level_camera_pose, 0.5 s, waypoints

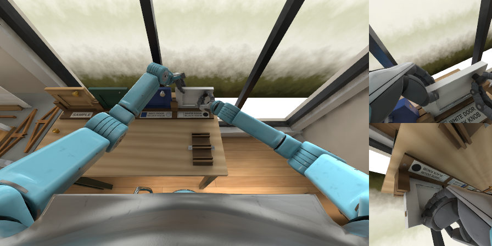R 115 469 496, 1 1 100, -68 73 0, 19, tips 15 30 124, 23 63 125, 6 64 125. L -7 461 532, 42 91 0, 0 0 -100, 13, tips 15 -33 124, 24 -60 125, 6 -61 125. Base. Head 0 56. Camera 631, 0 83 56, 100 0 0
R529617374501501600432573500019t500500500i500500500m500500500 L498615383542591500500500400013t500500500i500500500m500500500 B500500500 E500500

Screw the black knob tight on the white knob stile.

R529617374500500600412548500020t500499500i500501500m500501500 L498615383542591501500501400000t503474490i498514495m499513494 B500501500
